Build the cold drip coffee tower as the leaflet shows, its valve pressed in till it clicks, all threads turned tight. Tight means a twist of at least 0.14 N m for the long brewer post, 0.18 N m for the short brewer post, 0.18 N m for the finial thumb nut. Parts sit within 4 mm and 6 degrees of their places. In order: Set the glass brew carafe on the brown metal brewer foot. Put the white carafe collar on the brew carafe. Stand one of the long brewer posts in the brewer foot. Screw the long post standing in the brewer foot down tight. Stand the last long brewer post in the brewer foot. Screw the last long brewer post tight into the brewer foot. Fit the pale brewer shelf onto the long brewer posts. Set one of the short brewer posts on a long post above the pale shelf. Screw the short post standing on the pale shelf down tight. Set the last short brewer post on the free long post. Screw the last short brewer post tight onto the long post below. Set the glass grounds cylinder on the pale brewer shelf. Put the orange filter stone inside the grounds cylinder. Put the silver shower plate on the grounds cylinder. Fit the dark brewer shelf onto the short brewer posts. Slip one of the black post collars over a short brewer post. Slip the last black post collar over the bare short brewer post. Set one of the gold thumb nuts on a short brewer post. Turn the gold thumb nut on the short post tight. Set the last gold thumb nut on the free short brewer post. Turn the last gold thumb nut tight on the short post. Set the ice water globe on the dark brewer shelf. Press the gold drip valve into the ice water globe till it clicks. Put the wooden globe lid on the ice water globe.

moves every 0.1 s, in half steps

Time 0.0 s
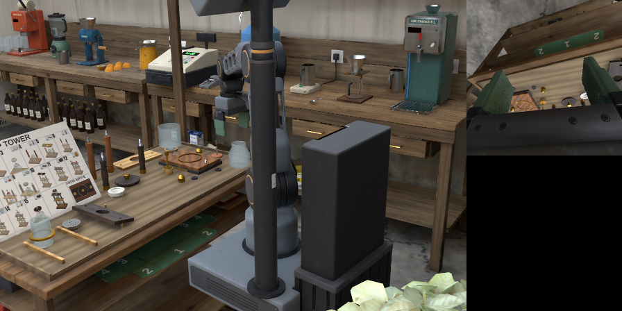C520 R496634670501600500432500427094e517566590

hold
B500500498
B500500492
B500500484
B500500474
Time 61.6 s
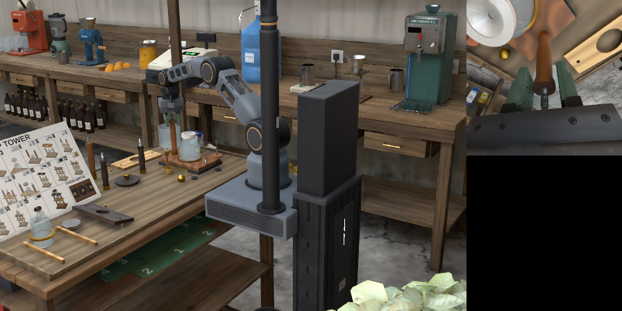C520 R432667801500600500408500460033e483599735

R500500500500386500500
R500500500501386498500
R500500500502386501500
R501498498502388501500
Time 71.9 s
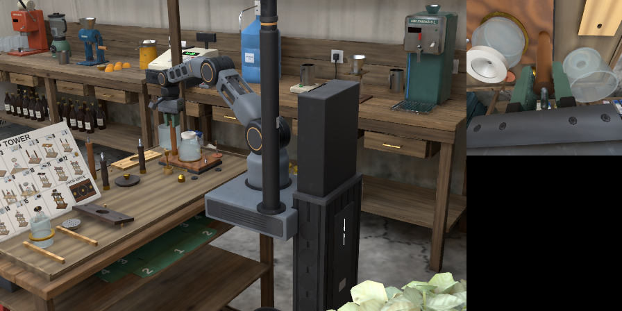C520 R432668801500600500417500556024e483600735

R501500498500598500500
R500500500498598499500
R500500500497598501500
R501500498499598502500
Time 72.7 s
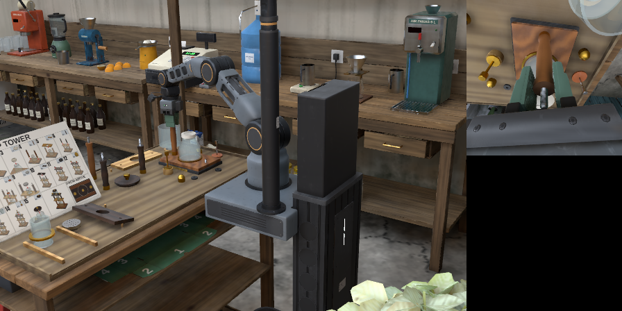C520 R432668801500600500533500594025e483600736

R501500498500524500500
hold
hold
R500500500498502499520
hold
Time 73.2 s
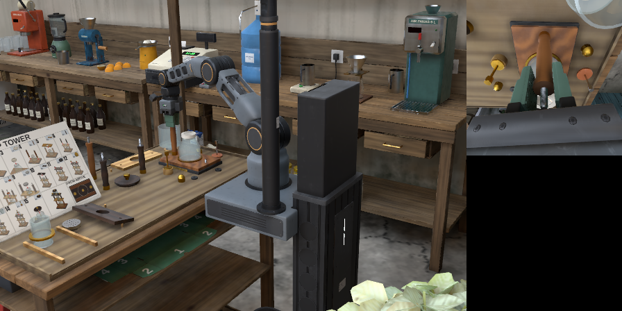C520 R433668801500600500543500590024e483599735

hold
hold
hold
hold
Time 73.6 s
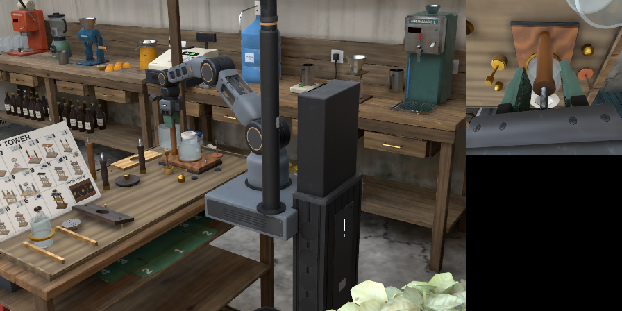C520 R432668801500600500543500590044e483600736

hold
hold
R500498500
R500492500
R500484500
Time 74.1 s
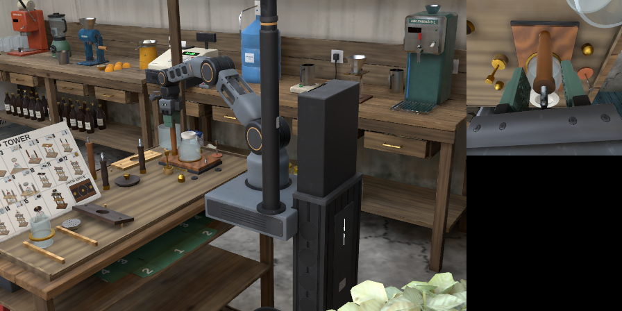C520 R432667801500600500543500590044e483600736

R500468500
R500454500
R497434497502500501500
R487426490501498503500
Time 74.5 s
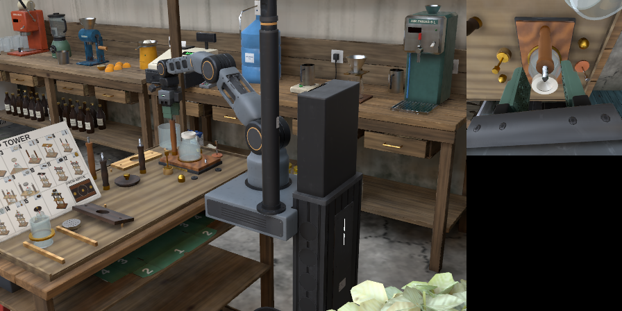C520 R432656800499600501543500590044e484597734

R453450467503494508500
R418482443506492511500
R400504429508490517500
R398508429509488521500
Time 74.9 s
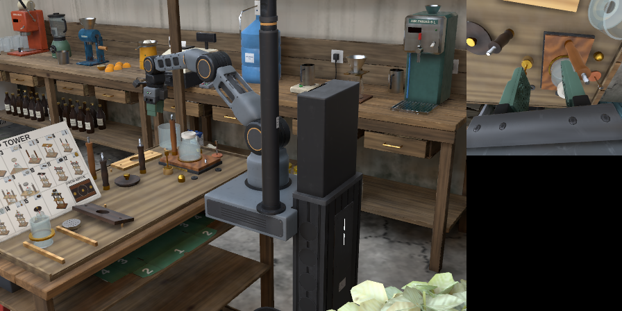C520 R415652789490599505537500593044e480594728

R399510431508486523500
R397512430507486525500
R395514430507486525500
R400512429507486525500
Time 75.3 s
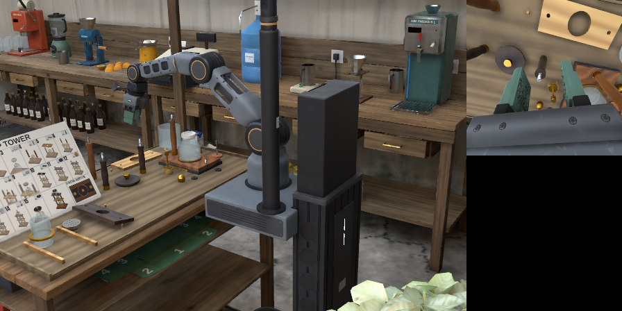C520 R396654776474596508529500596044e475594721

R398512429507486525500
R400512429505486524500
R402510433504488521500
R409510438503490519500
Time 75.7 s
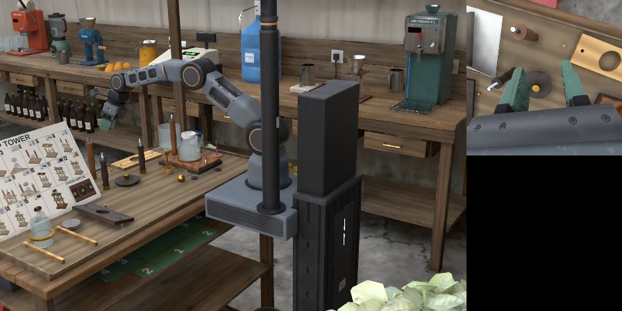C520 R372657759457590508518500598044e468598715

R431508453502494512500
R458506471501496507500
R481502488
hold
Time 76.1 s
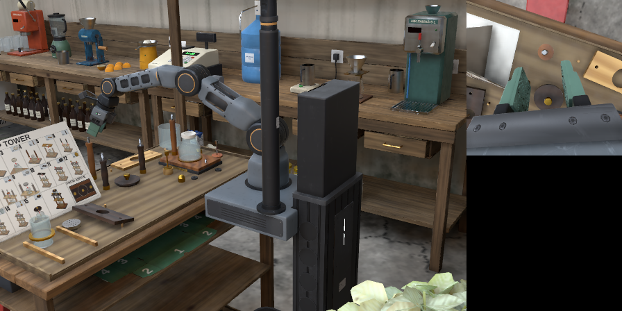C520 R364658754453588508516499599044e463602713

hold
hold
hold
R495510502
R485526505
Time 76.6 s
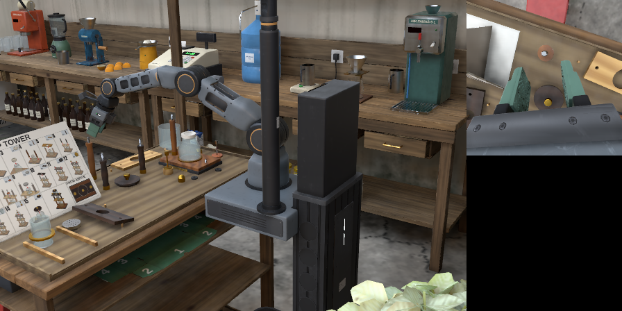C520 R364658754452588508516500599044e463603713

R474546506
R468560508
R468558508
R475546507
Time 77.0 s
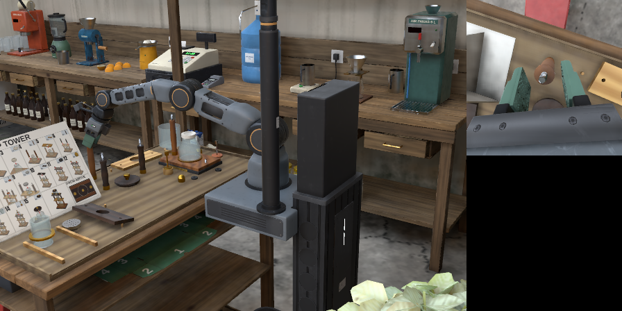C520 R357671756453588508516500599044e457615715

R483530504
R490518502
hold
hold
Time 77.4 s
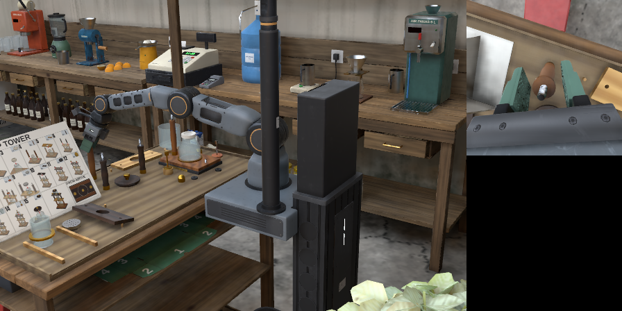C520 R355674756453588508516500599044e455622716

R500500500
hold
R500500500500500500460
R500500500500500500460
R500500500500500500460
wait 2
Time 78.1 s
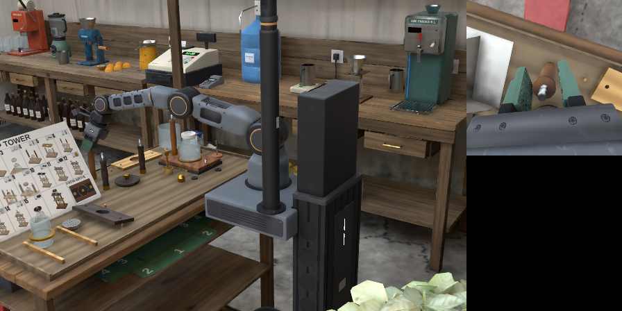C520 R355674756453588508516500599032e455622716

R502498501500500500463
hold
hold
hold
R500492500
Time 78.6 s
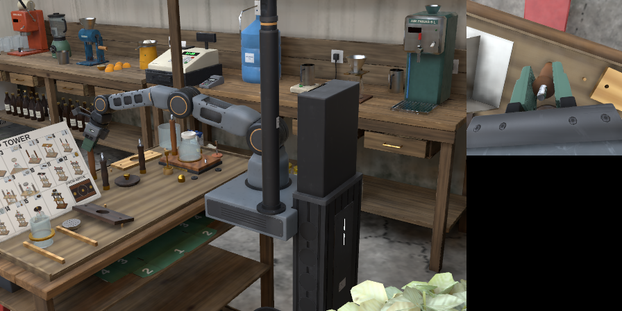C520 R355674756453588508516500599024e455622716

R502484501
R512474497
R529470493
R551468487
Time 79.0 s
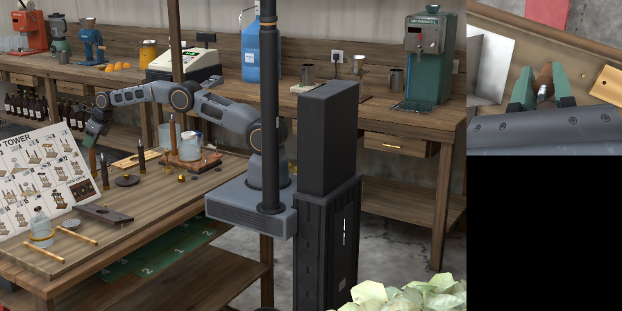C520 R358670755452588508516499599024e457614715

R565472484
R579472481498498499500
R594468479
R607464473500498500500
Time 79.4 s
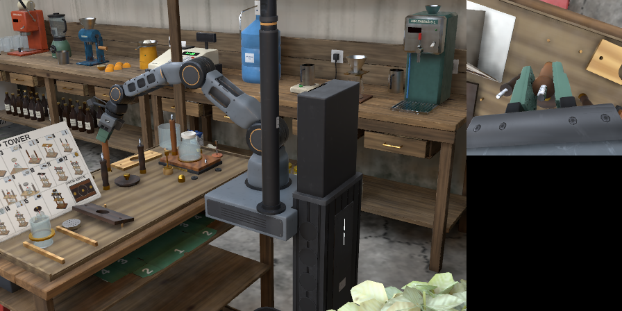C520 R374663752452587507515500599024e469593711

R614464472501496498500
R620466479
R621470486499496497500
R625476496498494499500
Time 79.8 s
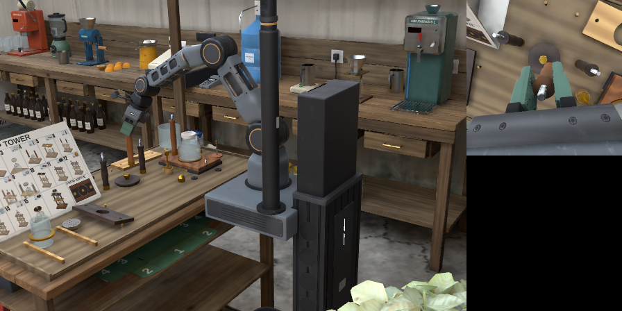C520 R399656747452587507513499599024e488576705

R626482510
R624492526501496498500
R621498538501494498500
R615508551
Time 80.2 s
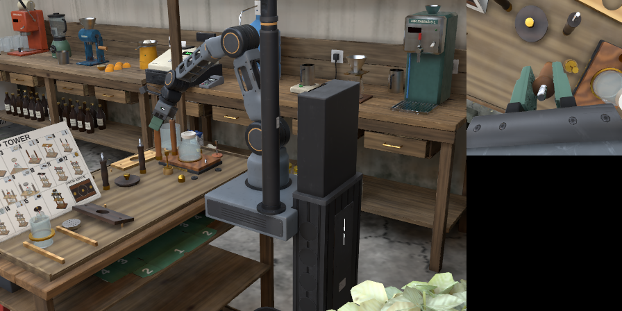C520 R425654751452587505509499600024e505569700

R611514562498496499500
R606520569499496497500
R604522572501496498500
R600522571
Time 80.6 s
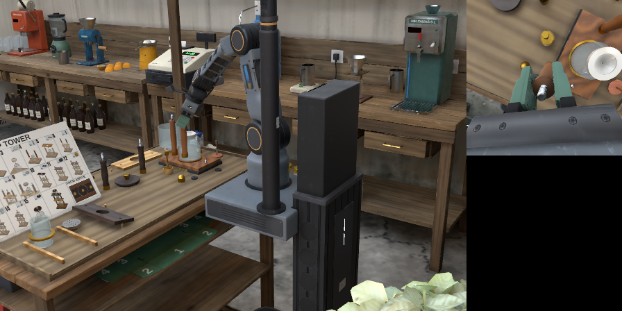C520 R448657764452588503506500600024e511568703

R593520568500498500500
R571516552
R546510535
R521504517501498498500
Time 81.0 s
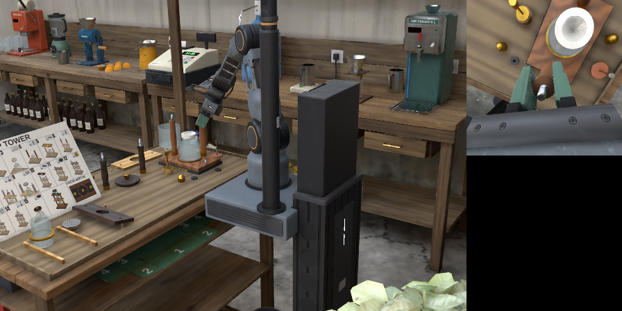C520 R463661775452587503505500600024e514569708

hold
R501500503500500500500
R500500500
hold
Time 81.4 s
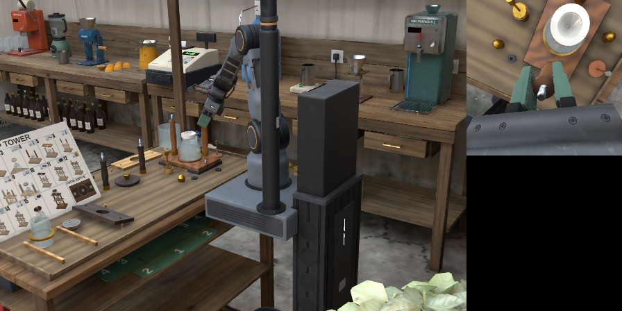C520 R464661775452588503505499600024e514570709

hold
R501504498
R501508498
R501512498
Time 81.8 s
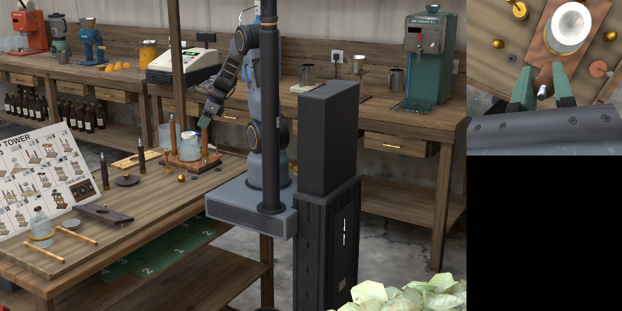C520 R464662775452588503505499600024e514570709

R501514498
R501516498
R500516500
R500518500
